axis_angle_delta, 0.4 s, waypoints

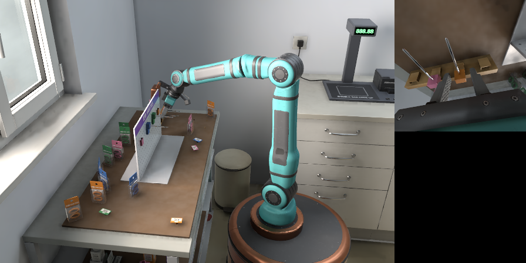R 686 -186 892, 45 4 -89, -10 100 0, 42. Camera 76 1535 1768, 21 -85 -48, -97 -24 -1

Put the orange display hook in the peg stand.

position: 0.1 0.1 -0.2; gripper: 0.2
